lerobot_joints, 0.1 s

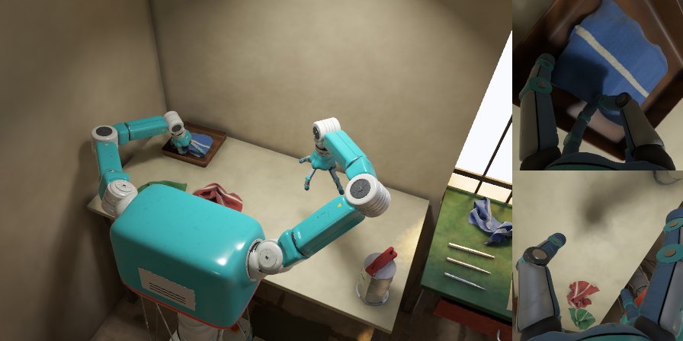R joints 139 73 -115 104 -52 85 71, 424 -276 294, 0 -1 -100, -90 43 0, 109, tips 0 -61 124, 96 0 108, 0 61 123, -96 0 109. L joints 71 67 -72 84 -102 63 37, 598 382 34, 34 0 -94, 94 2 34, 0, tips 0 3 120, 75 0 122, 0 -10 120, -85 0 117. Torso joints 334. Base. Camera -684 -557 1460, 64 30 -71, 43 -90 0
{"right_j1.pos": 138.6, "right_j2.pos": 73.3, "right_j3.pos": -115.3, "right_j4.pos": 104.1, "right_j5.pos": -52.4, "right_j6.pos": 85.1, "right_j7.pos": 71.2, "right_grip.pos": 87, "right_thumb_x.pos": 0.0, "right_thumb_y.pos": -61.3, "right_thumb_z.pos": 123.6, "right_index_x.pos": 95.9, "right_index_y.pos": 0.0, "right_index_z.pos": 108.3, "right_middle_x.pos": 0.0, "right_middle_y.pos": 61.4, "right_middle_z.pos": 123.4, "right_ring_x.pos": -95.9, "right_ring_y.pos": 0.0, "right_ring_z.pos": 108.5, "left_j1.pos": 71.0, "left_j2.pos": 66.7, "left_j3.pos": -71.9, "left_j4.pos": 84.1, "left_j5.pos": -102.1, "left_j6.pos": 62.9, "left_j7.pos": 37.4, "left_grip.pos": 0, "left_thumb_x.pos": 0.0, "left_thumb_y.pos": 3.0, "left_thumb_z.pos": 119.7, "left_index_x.pos": 75.3, "left_index_y.pos": 0.0, "left_index_z.pos": 121.8, "left_middle_x.pos": 0.0, "left_middle_y.pos": -9.8, "left_middle_z.pos": 119.6, "left_ring_x.pos": -85.2, "left_ring_y.pos": 0.0, "left_ring_z.pos": 117.4, "t1.pos": 334.2, "forward.pos": 0.0, "left.pos": 0.0, "turn_left.pos": 0.0}

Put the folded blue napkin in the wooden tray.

{"right_j1.pos": 138.6, "right_j2.pos": 73.3, "right_j3.pos": -115.3, "right_j4.pos": 104.1, "right_j5.pos": -52.4, "right_j6.pos": 85.1, "right_j7.pos": 71.3, "right_grip.pos": 87, "right_thumb_x.pos": 0.0, "right_thumb_y.pos": -61.5, "right_thumb_z.pos": 123.5, "right_index_x.pos": 96.1, "right_index_y.pos": 0.0, "right_index_z.pos": 109.0, "right_middle_x.pos": 0.0, "right_middle_y.pos": 62.0, "right_middle_z.pos": 123.4, "right_ring_x.pos": -95.1, "right_ring_y.pos": 0.0, "right_ring_z.pos": 109.1, "left_j1.pos": 70.8, "left_j2.pos": 66.6, "left_j3.pos": -72.1, "left_j4.pos": 84.2, "left_j5.pos": -102.1, "left_j6.pos": 63.1, "left_j7.pos": 37.6, "left_grip.pos": 0, "left_thumb_x.pos": 0.0, "left_thumb_y.pos": -11.5, "left_thumb_z.pos": 108.7, "left_index_x.pos": 75.9, "left_index_y.pos": 0.0, "left_index_z.pos": 121.9, "left_middle_x.pos": 0.0, "left_middle_y.pos": 12.9, "left_middle_z.pos": 103.9, "left_ring_x.pos": -85.7, "left_ring_y.pos": 0.0, "left_ring_z.pos": 117.3, "t1.pos": 334.3, "forward.pos": 0.0, "left.pos": 0.0, "turn_left.pos": 0.0}
